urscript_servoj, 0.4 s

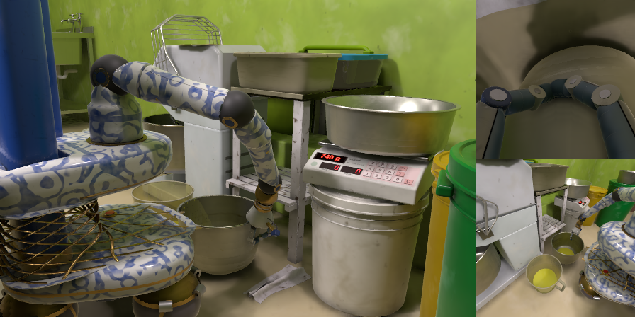R joints 58 98 40 81 -58 30 -141, 470 -119 135, 7 35 -94, -78 61 17, 0, tips 0 -8 142, 9 -3 141, -4 4 146. Torso joints 136. Camera -414 -1027 769, 64 72 -26, 75 -66 1
servoj([1.0117, 1.7117, 0.6929, 1.4097, -1.0151, 0.5278, -2.4567])
rq_move(255)
set_thumb([0.000, -0.008, 0.142])
set_index([0.009, -0.003, 0.141])
set_middle([-0.004, 0.004, 0.146])
set_torso([0.136])

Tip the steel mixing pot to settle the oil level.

servoj([1.0126, 1.7141, 0.6937, 1.4083, -1.0132, 0.5300, -2.4606])
rq_move(254)
set_thumb([0.000, -0.010, 0.142])
set_index([0.010, -0.002, 0.142])
set_middle([-0.005, 0.004, 0.146])
